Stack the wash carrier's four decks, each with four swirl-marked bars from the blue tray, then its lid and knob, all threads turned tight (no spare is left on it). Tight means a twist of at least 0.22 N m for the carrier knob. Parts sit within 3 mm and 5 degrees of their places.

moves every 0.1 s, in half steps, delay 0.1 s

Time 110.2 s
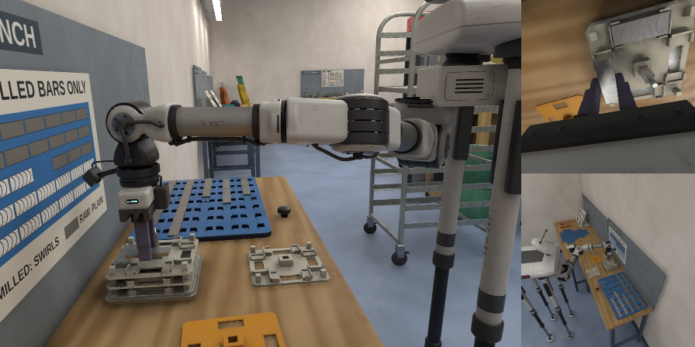C514 R450572401500600499492501600024e540516400

hold
hold
R502514500
R502526500
R500530500
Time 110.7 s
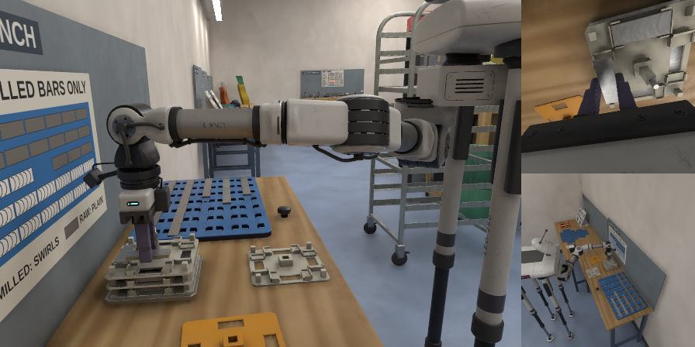C514 R450574401501600499493501600024e540516399

R500522500
R500516500
R500510500
R500508500
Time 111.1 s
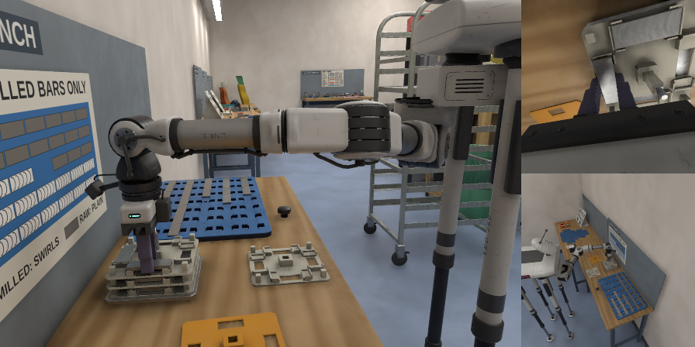C514 R450578401500600499493501600024e540519399

hold
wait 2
R500500500500500500510
R500500500500500500508
hold
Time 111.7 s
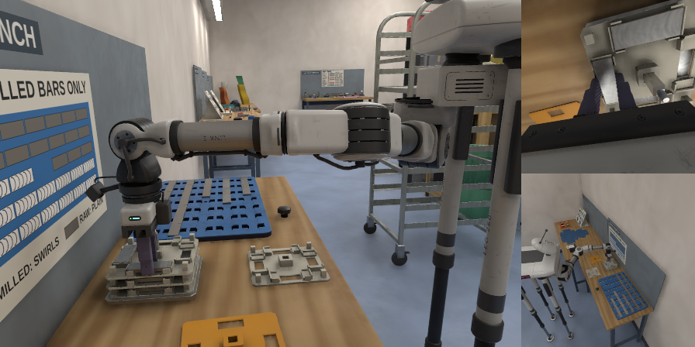C514 R450579401501600499493501600024e540519399

hold
hold
hold
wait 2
R500484500
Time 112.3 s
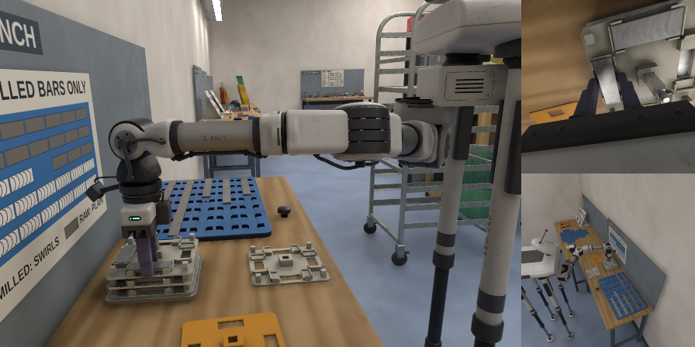C514 R450579401501600499493501600032e540519398

R500466500500502500500
R500446500500508500500
R501436504500518500500
R504428523500526500500
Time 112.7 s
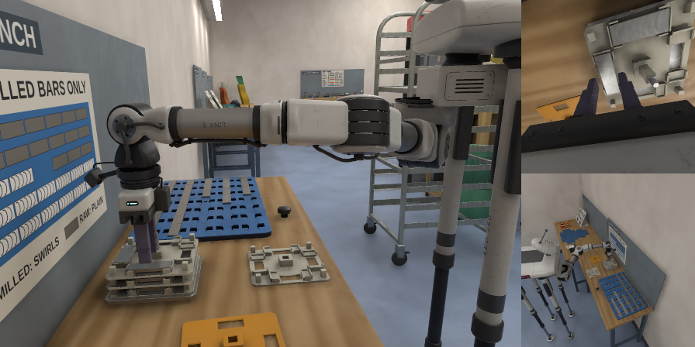C514 R450571401500600499497501600032e540516399

R509432548500530500500
R514450578500532500500
R517476597500534500500
R517496605500534498500
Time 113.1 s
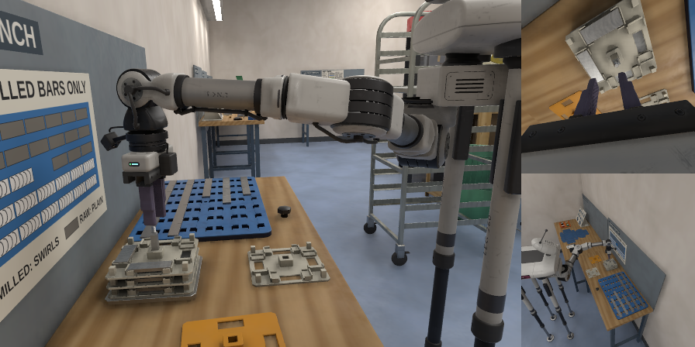C514 R452559413500600499519501598032e541510401

R517504607500532498500
R517508607500532500500
R519510607502532500500
R519512607502534500500
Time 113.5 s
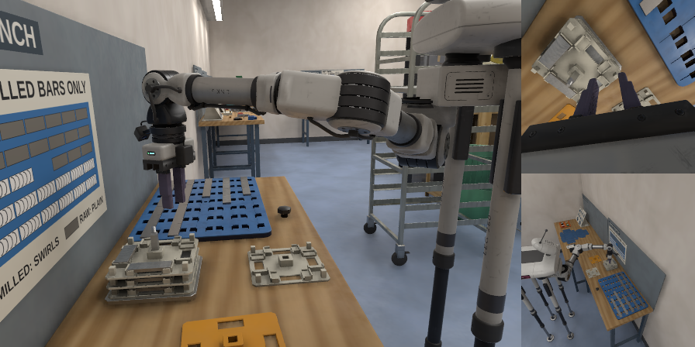C514 R456560435500600498542501591032e540508403

R517516607500534500500
R517518607500532500500
R517518607500532498500
R517520605502532498500
